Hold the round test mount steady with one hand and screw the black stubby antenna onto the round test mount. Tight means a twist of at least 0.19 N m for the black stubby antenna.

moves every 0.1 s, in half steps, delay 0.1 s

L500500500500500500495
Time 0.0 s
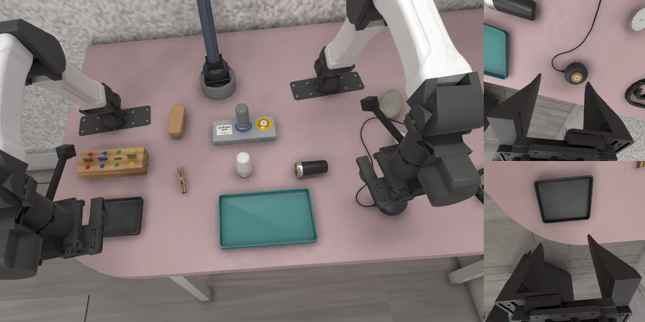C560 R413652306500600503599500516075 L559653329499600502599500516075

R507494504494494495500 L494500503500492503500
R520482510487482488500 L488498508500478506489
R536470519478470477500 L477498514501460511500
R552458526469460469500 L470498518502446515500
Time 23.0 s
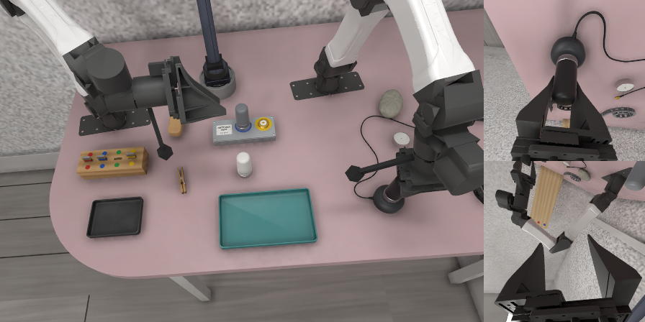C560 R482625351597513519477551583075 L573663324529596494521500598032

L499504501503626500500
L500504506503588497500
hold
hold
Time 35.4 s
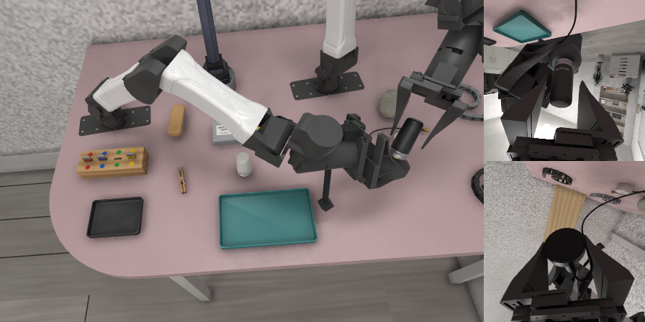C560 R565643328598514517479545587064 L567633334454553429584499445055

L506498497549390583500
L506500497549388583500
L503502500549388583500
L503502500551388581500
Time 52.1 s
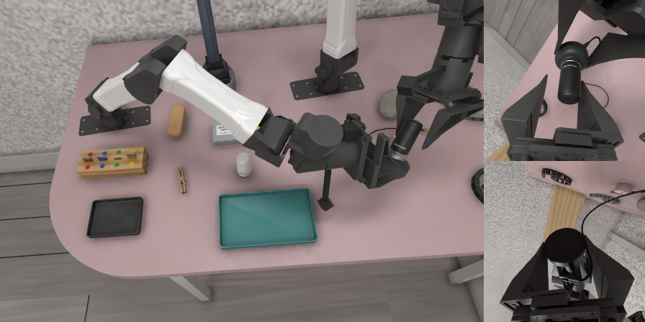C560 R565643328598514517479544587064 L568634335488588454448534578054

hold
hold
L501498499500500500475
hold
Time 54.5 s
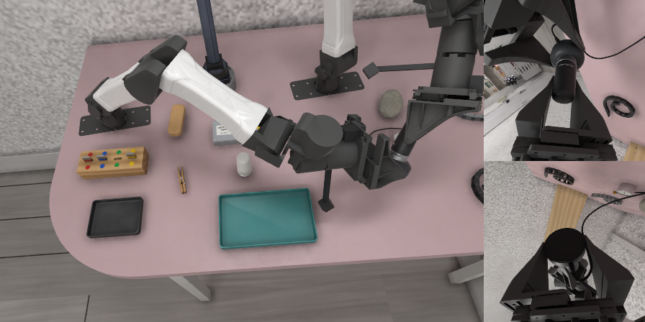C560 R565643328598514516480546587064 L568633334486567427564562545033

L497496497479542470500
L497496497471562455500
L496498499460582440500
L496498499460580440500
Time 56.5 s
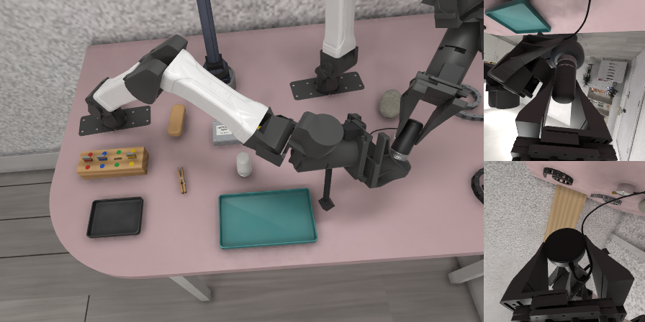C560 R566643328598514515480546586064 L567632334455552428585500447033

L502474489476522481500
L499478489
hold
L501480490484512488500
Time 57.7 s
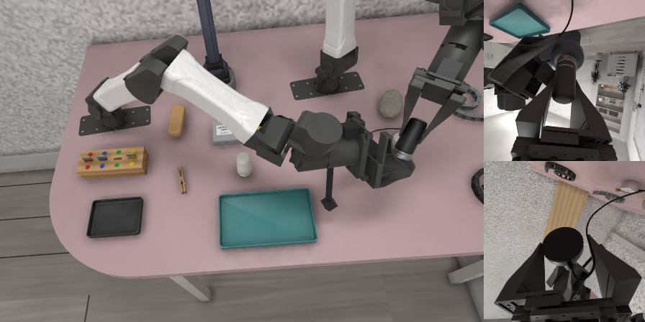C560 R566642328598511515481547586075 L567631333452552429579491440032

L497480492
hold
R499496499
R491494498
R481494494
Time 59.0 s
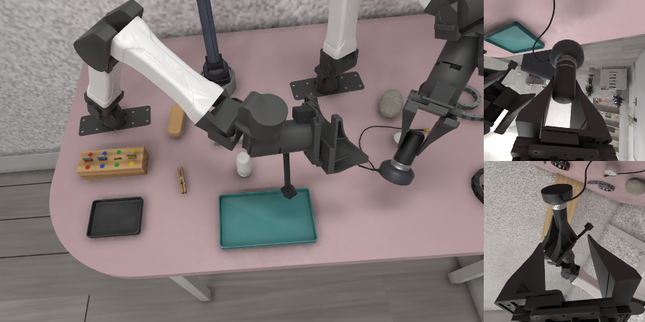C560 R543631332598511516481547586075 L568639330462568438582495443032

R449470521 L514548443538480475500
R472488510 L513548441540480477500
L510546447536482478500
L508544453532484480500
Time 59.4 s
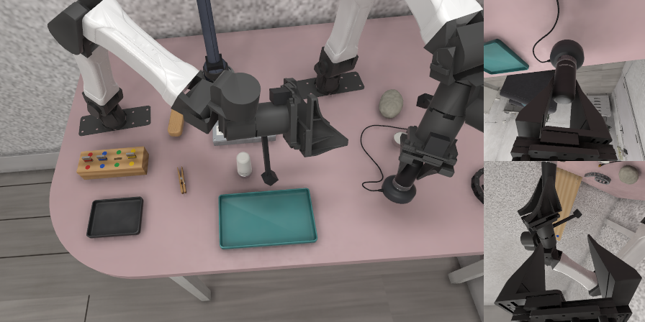C560 R535626335598510516481547586075 L571650323479588457588498453032

L505538464523488486500
L504532474512492492500
L502524483504496496500
L501518487500498497500
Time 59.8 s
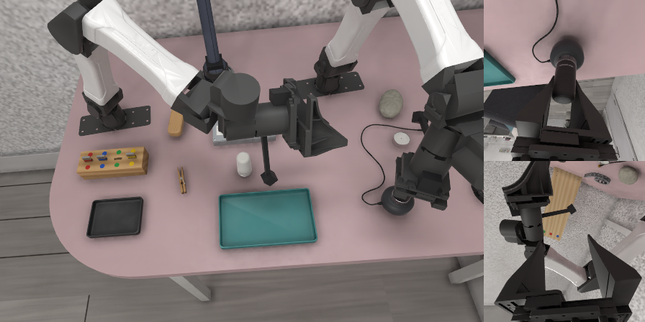C560 R535626335598510516481547586075 L571659319488595471591499459032

L500514492499500499500
L500514497500500500500
L499508499
hold
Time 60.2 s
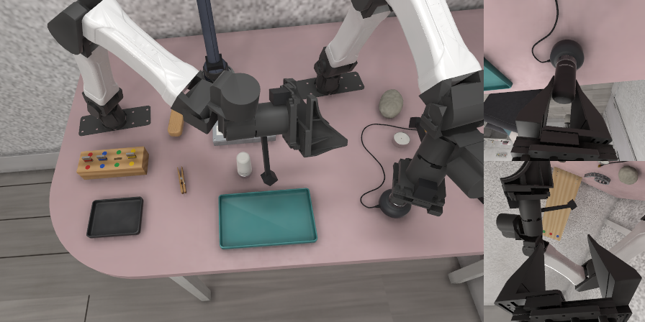C560 R535626335598510516481547586075 L571663319488596473591500459032

hold
hold
L501494493497500497533
L501492493
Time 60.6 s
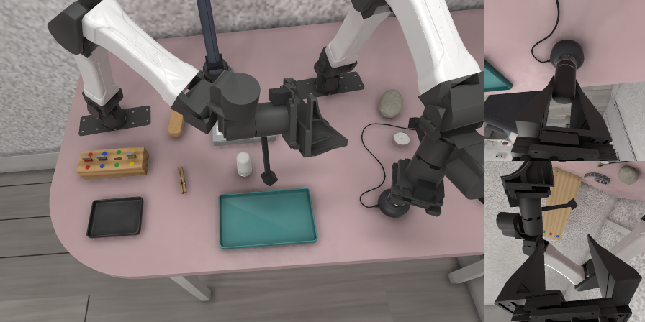C560 R535626335598510516481547586075 L571663319488596473591500459032

hold
L501492493497500500500
L501490496497500500510
L498476496496500499500
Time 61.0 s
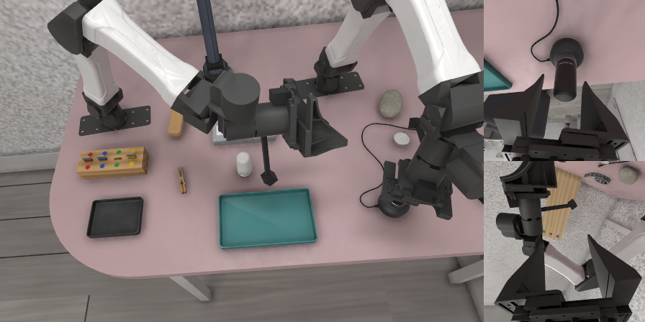C560 R535626335598510516481547586075 L572662319488596473591499459074

L497458497494500497500
L500436500491500498500
L497420506489500498500
L491408519484500497500
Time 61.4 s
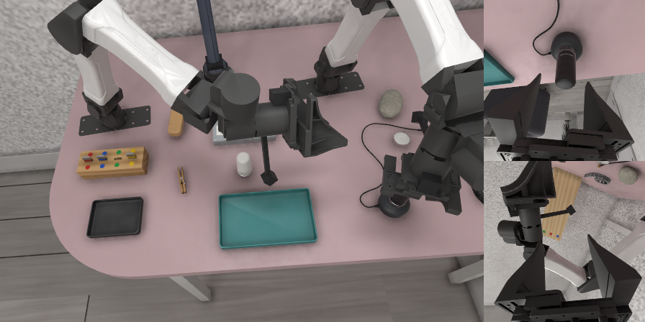C560 R535626335598510516481547586075 L572656319489595470591498459075

L486406533481500494500
L488410543480500495500
L489426544483500495500
L490456534
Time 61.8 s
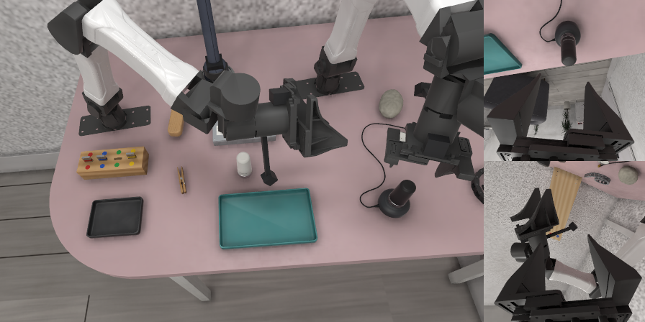C560 R535626335598510516481547586075 L570640324492591460591490460075

L493480520496500499500
hold
hold
hold
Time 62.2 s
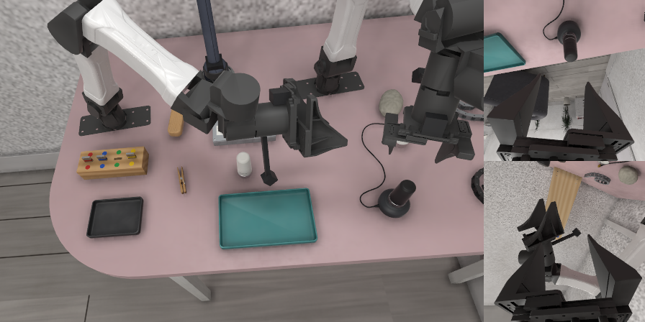C560 R535626335598510516481547586075 L569636327493590457591488460075

hold
hold
hold
hold
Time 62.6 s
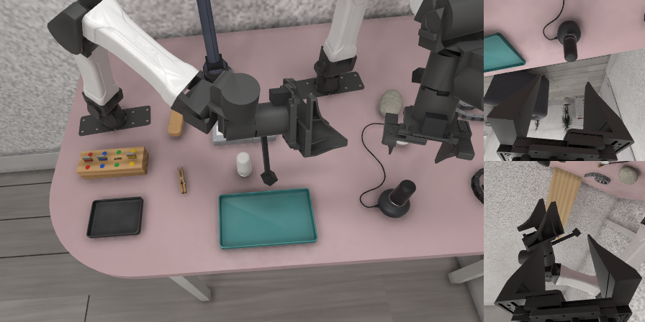C560 R535626335598510516481547586075 L569636327493590457591488460075

hold
hold
hold
hold
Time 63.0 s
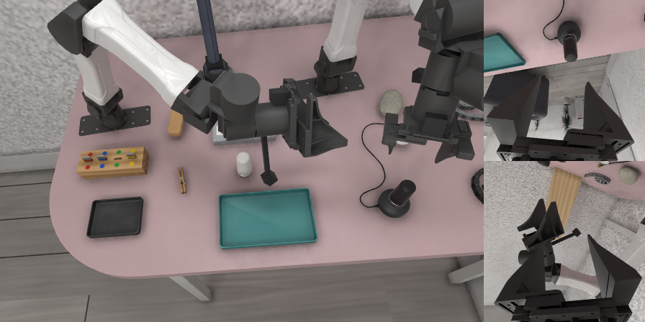C560 R535626335598510516481547586075 L569636327493590457591488460075

hold
hold
hold
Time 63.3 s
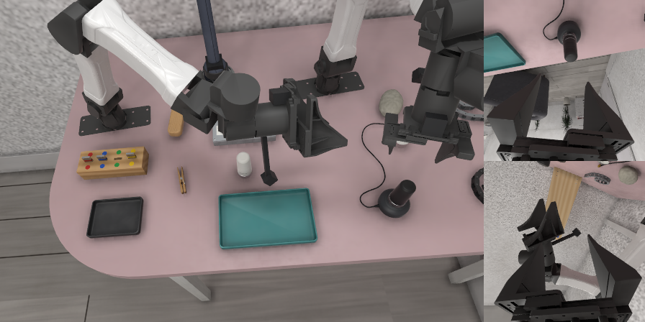C560 R535626335598510516481547586075 L569636327493590457591488460075

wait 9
L500498503
done
